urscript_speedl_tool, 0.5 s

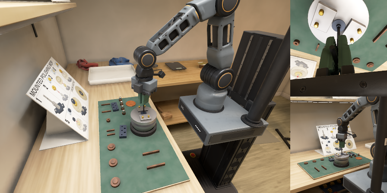R 3 357 550, 1 100 0, 78 -1 -62, 5. Base. Camera 526, 1 52 85, 100 -2 0

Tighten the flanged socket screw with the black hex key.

speedl(in_tool([0.000, 0.001, -0.009, 0.00, 0.00, -0.70]), a=5)
rq_move(255)
set_base([0.000, 0.000, 0.000])
